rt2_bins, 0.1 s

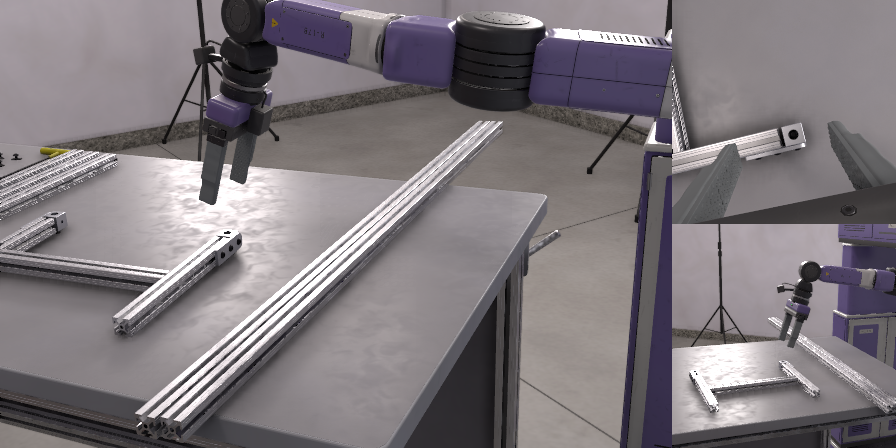R 363 -783 113, -2 -31 -95, -100 -2 2, 79. Camera 1410 -116 514, -85 -40 -36, -41 91 -4

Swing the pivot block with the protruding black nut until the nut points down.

0 128 128 128 128 128 128 71
